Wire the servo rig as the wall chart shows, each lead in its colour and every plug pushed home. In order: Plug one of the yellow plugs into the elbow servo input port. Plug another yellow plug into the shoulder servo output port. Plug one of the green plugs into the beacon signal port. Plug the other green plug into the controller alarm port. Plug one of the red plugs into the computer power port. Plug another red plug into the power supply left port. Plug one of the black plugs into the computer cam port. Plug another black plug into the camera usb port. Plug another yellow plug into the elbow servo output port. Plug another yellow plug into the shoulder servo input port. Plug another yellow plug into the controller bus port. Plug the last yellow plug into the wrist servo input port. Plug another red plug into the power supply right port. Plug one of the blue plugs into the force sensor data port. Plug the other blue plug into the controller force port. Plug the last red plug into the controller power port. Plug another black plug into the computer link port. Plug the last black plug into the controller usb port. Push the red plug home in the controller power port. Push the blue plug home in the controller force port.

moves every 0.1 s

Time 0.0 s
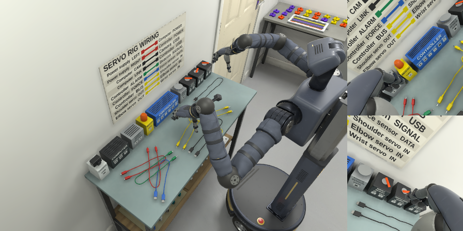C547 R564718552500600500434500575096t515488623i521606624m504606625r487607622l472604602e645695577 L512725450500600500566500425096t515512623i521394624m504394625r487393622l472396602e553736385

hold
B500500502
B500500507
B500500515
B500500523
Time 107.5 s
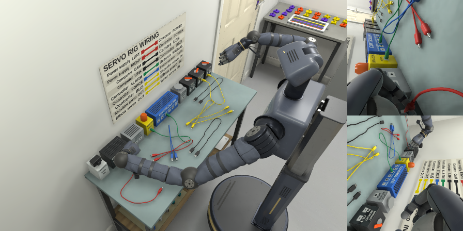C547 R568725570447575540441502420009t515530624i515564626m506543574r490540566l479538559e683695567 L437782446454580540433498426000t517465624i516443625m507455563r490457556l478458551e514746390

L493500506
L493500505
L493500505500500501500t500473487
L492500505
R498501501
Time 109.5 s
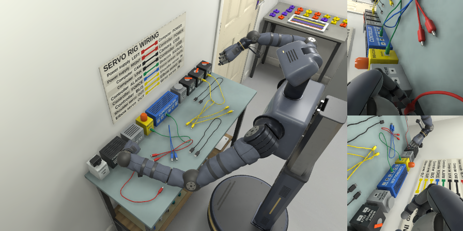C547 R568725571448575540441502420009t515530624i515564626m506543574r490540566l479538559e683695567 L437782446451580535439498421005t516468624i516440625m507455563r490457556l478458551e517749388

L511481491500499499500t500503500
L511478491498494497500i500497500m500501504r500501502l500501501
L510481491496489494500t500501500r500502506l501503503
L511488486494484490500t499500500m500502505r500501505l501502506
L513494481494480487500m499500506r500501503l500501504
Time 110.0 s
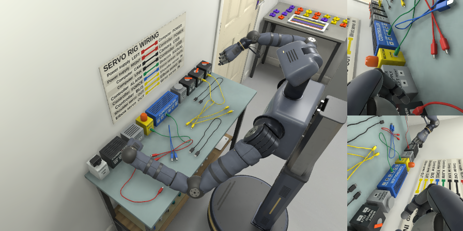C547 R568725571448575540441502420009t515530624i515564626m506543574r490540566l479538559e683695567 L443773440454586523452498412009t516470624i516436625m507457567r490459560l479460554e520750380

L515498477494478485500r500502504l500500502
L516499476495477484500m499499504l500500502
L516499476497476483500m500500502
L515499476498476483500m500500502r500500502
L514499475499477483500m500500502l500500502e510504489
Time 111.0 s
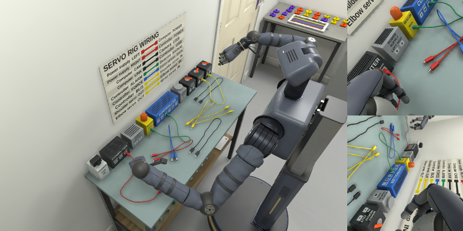C547 R568725571448575540441502420009t515530624i515564626m506543574r490540566l479538559e683695567 L462772412509600503538499408009t515470624i516436626m506457574r490460566l478461559e533754364

L516501472508477485500
L516502472509477486500
L516505473510477487500
L515508474511478488500e527516501
L513510478510481491500
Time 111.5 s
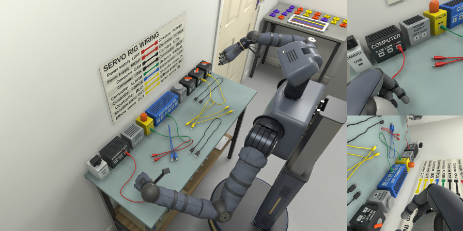C547 R568725571448575540441502420009t515530624i515564626m506543574r490540566l479538559e683695567 L471774397527591530574500433009t515470624i516436626m506457574r490460566l479461560e547761361

L510511483508485493500
L508511486504491496500
L507509490502497498500
L504505495
L501502499500500500500
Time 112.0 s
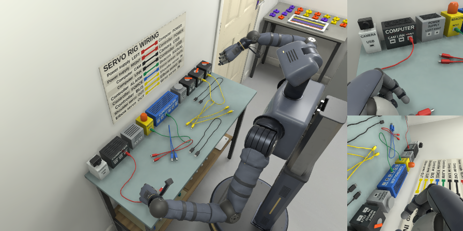C547 R568725571448575540441502420009t515530624i515564626m506543574r490540566l479538559e683695567 L476779391528586542584500445009t515470624i516436626m506457574r490460566l479461560e555765361

L500500500
hold
L502502502t500502500i500498500
L506511510
L510518517
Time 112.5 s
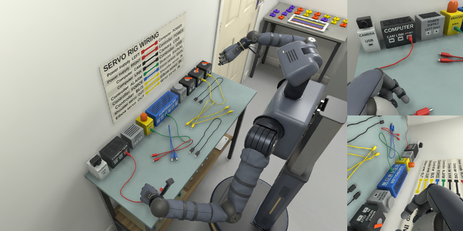C547 R568725571448575540441502420009t515530624i515564626m506543574r490540566l479538559e683695567 L477781393528586542584500446011t515472624i516435625m506457574r490460566l479461560e557766362

L509519515i499499500
L506516509
L502513504
L500510501
hold
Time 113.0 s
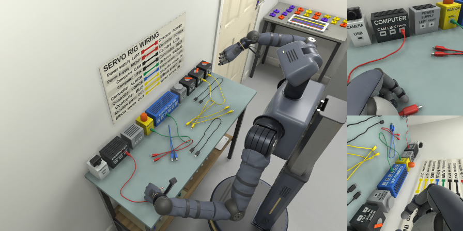C547 R568725571448575540440502420009t515530624i515564626m506543574r490540566l479538559e683695567 L480789398528586542584500445012t515472624i515434625m506457574r490460566l479461560e561769365

hold
Lt500499500i500502500
Lt500496500i501505500
hold
Lt500496500i501505500
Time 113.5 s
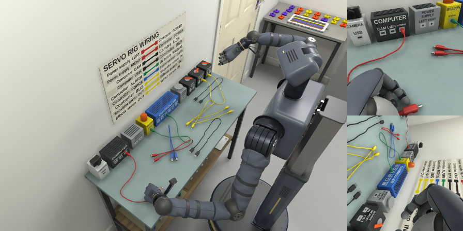C547 R568725571448575540440502420009t515530624i515564626m506543574r490540566l479538559e683695567 L480789398528586542584500445006t515469624i516439626m506457574r490460566l479461560e561769365

Lt500497500i500505500
Lt500497500i500505500
Lt500497500i500505500
Lt500494498i501508497l500500499
Lt501483494i503518492m500500497r500500497l500500498
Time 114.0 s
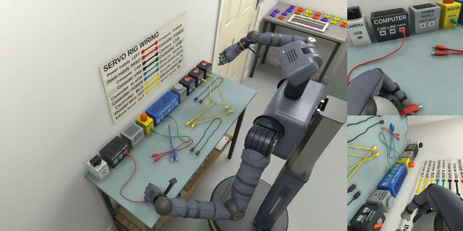C547 R568725571448575540440502420009t515530624i515564626m506543574r490540566l479538559e683695567 L479789398528586542584500445002t515467624i516443626m506457574r490460566l479461559e561769365

Lt503472488i505527486l501500497
Lt504470487i506527486m500500497r500500497
Li506527486m500500497r500500497l501499497
Lm500500497r500500497
Lm500500497l500500498
Lm500500497r500500497l500500498
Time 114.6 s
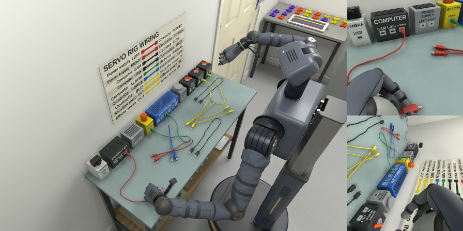C547 R568725571448575540440502420009t515530624i515564626m506543574r490540566l479538559e683695567 L480789398528586542584500445000t515466624i516444625m506456568r491460561l479461555e561769365

hold
Lm500500497r500499497l500499498
L500498500
L500494500m500500497r499499498l500499498
L500488500
L500483500
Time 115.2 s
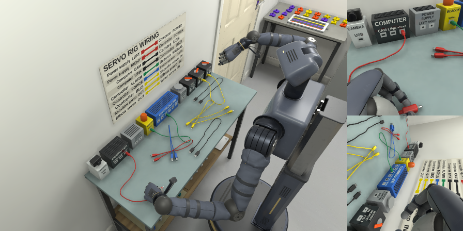C547 R568725571448575540440502420009t515530624i515564626m506543574r490540566l479538559e683695567 L479787398527586542584500446001t515466624i516444625m506456564r490459557l479459552e561769365

L501486500m500499498r500498499l500499499
hold
hold
L498490504500497500500
L496477510500493500500
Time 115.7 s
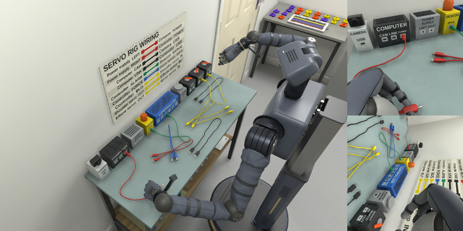C547 R568725571448575540440502420009t515530624i515564626m506543574r490540566l479538559e683695567 L479782398527586543585500447001t515466624i516444625m506455563r490457556l478458551e560768364

L495466515500487500500
L494459519500481500500e493503511
L493455521500477500500e489503514
L493454523500476499500e483501513
L492456527501476499500e477498514
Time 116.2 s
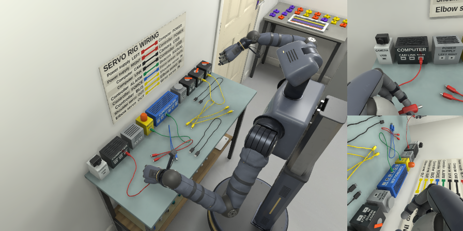C547 R568725571448575540440502420009t515530624i515564626m506543574r490540566l479538559e683695567 L475759409510587549598499481001t515466624i516444625m506455562r490457556l478458551e554769370

L490459530501476500500e471495517
L488467536500476500500e467493523
L486476542500476499500
L484489546501476500500
L484503547501475500500
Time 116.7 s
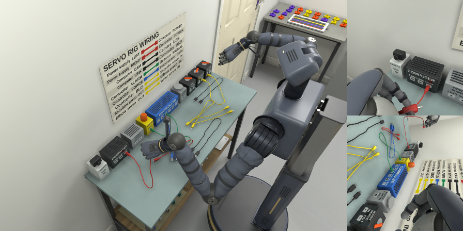C547 R568725571448575540440502420009t515530624i515564626m506543574r490540566l479538559e683695567 L467744430488586549596499526001t515466624i516444625m506455562r490457556l478458551e538766384

L485518544500475500500
L487530539500476501500
L490539533500476501500
L492543527500476500500
L492544523500476500500e512506527
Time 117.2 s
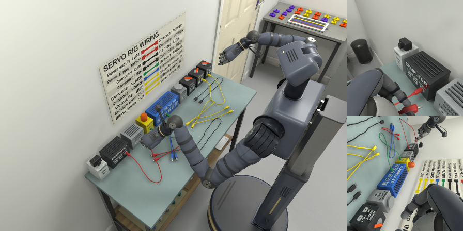C547 R568725571448575540440502420009t515530624i515564626m506543574r490540566l479538559e683695567 L460761450467586539574499567001t515466624i516444625m506455562r490457556l478458551e540770404

L492544520500478501500e503501516
L492540516500485501500e500499510
L491535512501492500500e497498505
L489524510501496500500e491495500
L489514508e490494501
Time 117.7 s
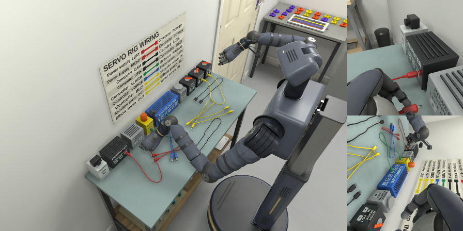C547 R568725571448575540440502420009t515530624i515564626m506543574r490540566l479538559e683695567 L454781459457586529555499583001t515466624i516444625m506455562r490457556l478458551e539769410

L494506504
L499502501
Lt505471487
hold
hold
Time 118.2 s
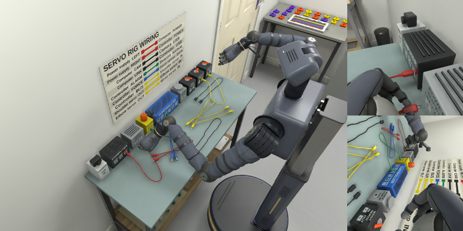C547 R568725571448575540440502420009t515530624i515564626m506543574r490540566l479538559e683695567 L453782460458586529555499583001t515466624i516444625m506455562r490457556l478458551e538768410

L499499502499500499500
L498499503499499498500
L497499503
L497499502
L497499503499498500500
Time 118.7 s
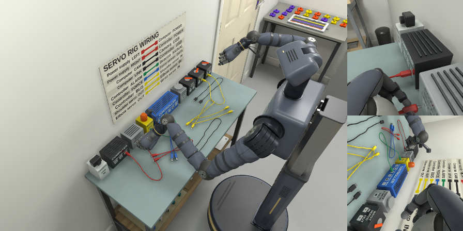C547 R568725571448575540440502420009t515530624i515564626m506543574r490540566l479538559e683695567 L451782461459587528554498584001t515466624i516444625m506455562r490457556l478458551e537767412

L497500503499495500500
L497500504500496500500
L496500504500498500500
L495500503500498500500
L495500504500498500500
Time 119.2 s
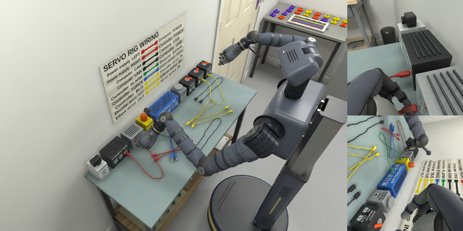C547 R568725571447575540441502420009t515530624i515564626m506543574r490540566l479538559e683695567 L450782462457587525549499587001t514465624i516444625m506455562r490457556l478458551e535765416

L494500505501498500500
L493501505
L493501505
R499501501 L494501506500500501500t509471487
L494500506
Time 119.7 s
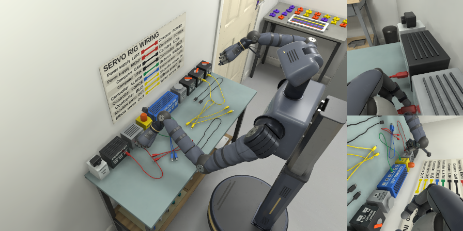C547 R568725570447575540441502420009t515530624i515564626m506543574r490540566l479538559e683695567 L448782463457587524547499588000t512465623i516444625m506455562r490457556l478458551e534764419

L493500506
hold
hold
L496501503501504500500t512472487e497500494
L499501501501506500500e497501486
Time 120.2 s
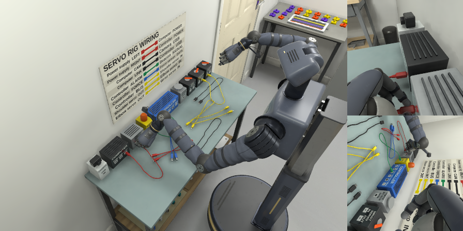C547 R568725570447575540441502420009t515530624i515564626m506543574r490540566l479538559e683695567 L448782464457587525548499588000t511464623i516443625m506455562r490457556l478458551e534764418

R498500501 L501501499500506501500
L502500498500505501500
L502500498500503500500
R500500500
Lt508471487i505527487
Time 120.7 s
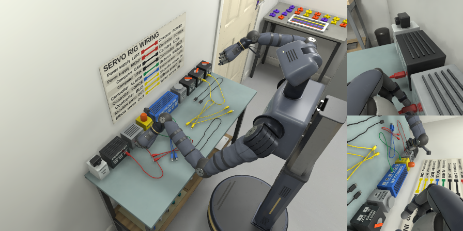C547 R568725571448575540440502420009t515530624i515564626m506543574r490540566l479538559e683695567 L449782463459587528554499584001t515465623i516444625m506455562r490457556l478458551e534765413

hold
hold
Le490495489
Le480489480
Le477485478
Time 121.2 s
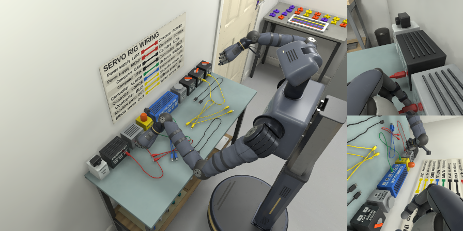C547 R568725571448575540441502420009t515530624i515564626m506543574r490540566l479538559e683695567 L449782463459587528554499584001t516465623i517443626m506455562r490457556l478458551e530763409

Le478483480
Le478481482
Le479479484
Le480478485
Li505528486e480477487
